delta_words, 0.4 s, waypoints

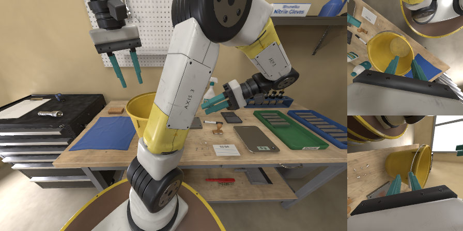R 140 254 430, -81 57 13, -58 -80 -16, 28. L -139 120 382, 8 99 14, -92 13 -38, 42. Camera 521, 0 56 83, 100 0 0

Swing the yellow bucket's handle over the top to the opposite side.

R left 19 down 50 away 8 tipnear 2 cw 9 tipleft 14 L right 40 down 16 away 23 tipaway 2 cw 5 tipright 1
